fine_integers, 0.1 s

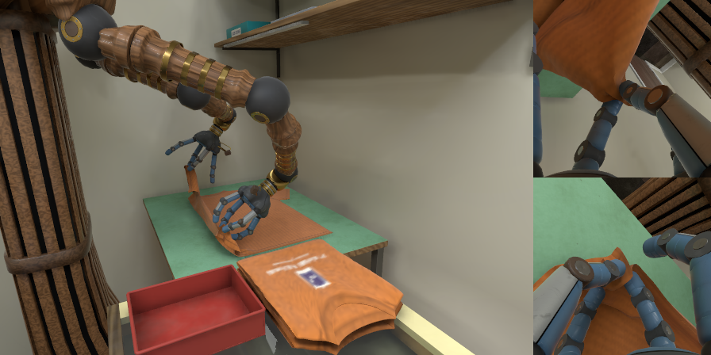R 400 -202 910, -83 0 -56, -2 100 3, 2, tips 0 -8 178, 45 0 179, 0 14 179, -45 0 179. L 401 254 1019, -65 1 -76, -1 -100 0, 0, tips 0 8 181, 124 0 174, 0 -11 183, -115 0 177. Base. Camera 88 -1196 1377, 41 87 -28, 90 -43 -3
39963,-20175,90977,351,-21694,-227,237,0,-807,17778,4484,2,17899,4,1390,17947,-4500,2,17870,40102,25351,101924,-29410,72,10928,16,0,832,18103,12379,1,17428,-4,-1145,18269,-11512,4,17718,0,0,0

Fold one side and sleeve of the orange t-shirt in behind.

39662,-20247,91039,321,-21385,-198,0,0,-269,17422,4528,2,17873,26,579,17513,-4513,2,17866,39265,25401,102364,-29348,38,11130,59,0,-1217,16881,12894,1,17036,-10,1951,16311,-11493,4,17728,12,19,0
